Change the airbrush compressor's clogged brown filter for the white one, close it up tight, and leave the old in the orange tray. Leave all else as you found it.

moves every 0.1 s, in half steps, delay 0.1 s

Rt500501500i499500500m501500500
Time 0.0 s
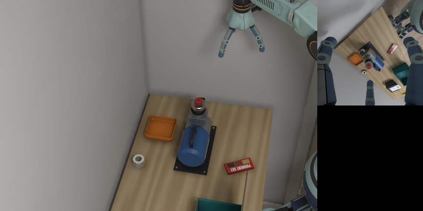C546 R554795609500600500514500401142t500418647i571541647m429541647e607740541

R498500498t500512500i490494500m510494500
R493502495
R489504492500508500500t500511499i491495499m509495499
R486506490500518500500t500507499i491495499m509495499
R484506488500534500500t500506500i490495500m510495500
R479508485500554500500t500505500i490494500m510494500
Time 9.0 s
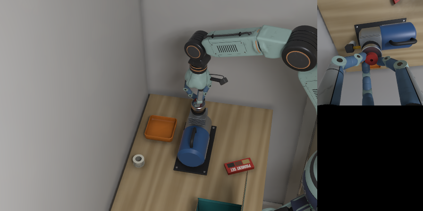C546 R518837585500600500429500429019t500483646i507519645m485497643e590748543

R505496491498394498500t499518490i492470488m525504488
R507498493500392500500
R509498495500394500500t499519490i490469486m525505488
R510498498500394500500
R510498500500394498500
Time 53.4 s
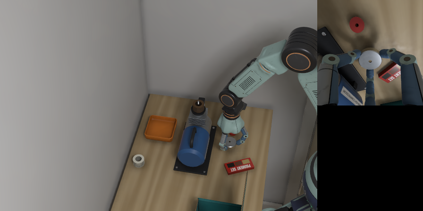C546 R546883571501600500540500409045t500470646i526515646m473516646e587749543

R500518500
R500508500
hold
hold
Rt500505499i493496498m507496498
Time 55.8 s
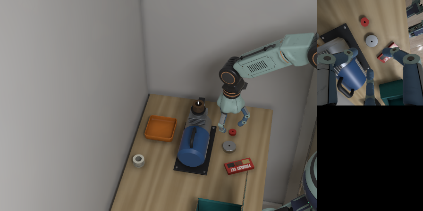C546 R544848572500600501540501409059t500462646i532519646m467519646e609739532

R468402515
R445420523
R424450534
R407480543
R411500540
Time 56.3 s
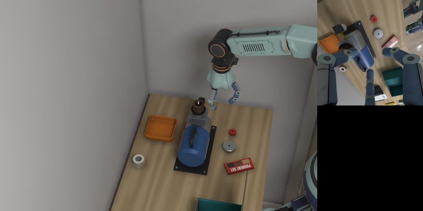C546 R534828577500600501540500409059t500462646i532519646m467519646e606740534

R430506531
R454504519
R481502509
R496502503
hold
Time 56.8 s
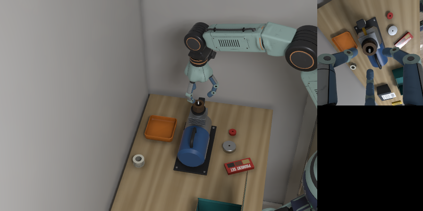C546 R518828584500600500540500409059t500462646i532519646m467519646e592746542

hold
R500518500t500501500i498498500m502499500
R500538500t500505499i493496498m507496498
R500550500t500502500i498499500m502499500
R500550500t500506499i493496498m507496498
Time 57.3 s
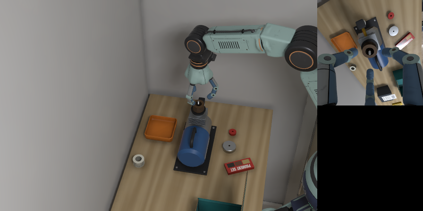C546 R518834584500600500540500409052t500465646i529517646m471517646e590747543

R500540500t500500501i502501501m498501501
R500530500t500499501
R500516500
hold
hold
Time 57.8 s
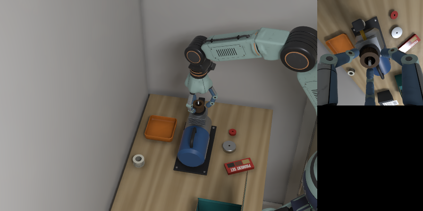C546 R518842584500600500541500409053t500465647i530517646m470517646e589748544

hold
Rt500505500i496498500m504498500
hold
Rt500506500i496498500
Rt500506500i496498500m504498500
Rt500505500i496498500m504498500
Rt500506500i496498500m504498500
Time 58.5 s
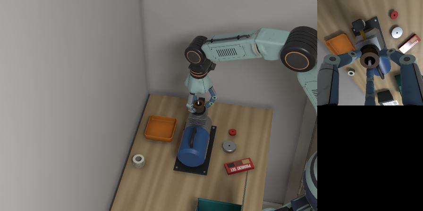C546 R518842584500600500540500409043t500472647i526515646m474515646e589748544

Rt500500499i496498500m504498500
Rt500502499i499499500m501499500
Rt500506498i495497498m505497498
Rt500510497i491495496m509495496
Rt500511496i489494495m511494495
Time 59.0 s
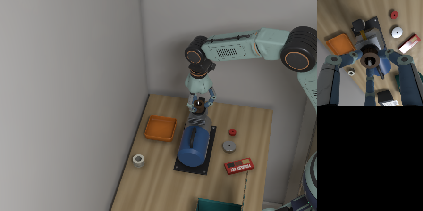C546 R518842584500600500541500409037t500474647i523514646m477514646e589748544

hold
R500492500
R500478500i490493496
R502462500
R502452500
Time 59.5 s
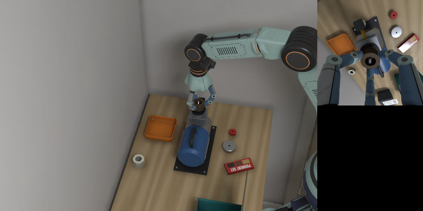C546 R518837584500600500540500409036t500475646i522514646m477514646e590747543

R490446504
R471440509
R446450518
R421472526
R406504533
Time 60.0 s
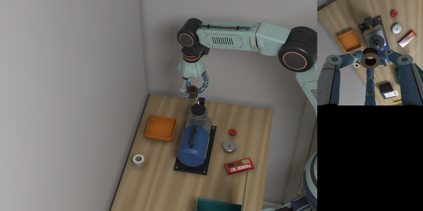C546 R508824587500600500541500409036t500475646i522513646m477514646e584752547

R406536533
R421564526
R442586519500498502500
R459600512
R469606509
